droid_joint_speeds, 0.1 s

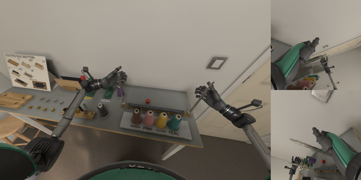R joints -6 39 11 83 138 -56 2, 469 -331 219, 19 97 18, 98 -17 -10, 0, tips 64 96 80, 23 80 105, 5 84 111, -13 78 106, -32 68 91. L joints 21 24 -9 81 116 -66 18, 504 105 267, -30 -94 17, -94 33 12, 0, tips 64 -96 80, 23 -80 105, 5 -84 111, -13 -79 106, -32 -69 91. Torso joints 384. Base. Head 4 44. Camera 89 6 595, 71 5 -71, 7 -100 0

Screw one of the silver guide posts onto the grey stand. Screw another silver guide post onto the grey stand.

[-0.19, -0.07, 0.02, 0.30, -0.06, 0.16, 0.03, 1.00, 0.000, 0.000, 0.000, 0.000, 0.000, 0.000, 0.000, 0.000, 0.000, 0.000, 0.000, 0.000, 0.000, 0.000, 0.000, -0.20, 0.02, 0.01, 0.30, -0.04, 0.12, 0.08, 1.00, 0.000, 0.000, 0.000, 0.000, 0.000, 0.000, 0.000, 0.000, 0.000, 0.000, 0.000, 0.000, 0.000, 0.000, 0.000, -0.001, 0.000, 0.000, 0.00, 0.00, 0.00]
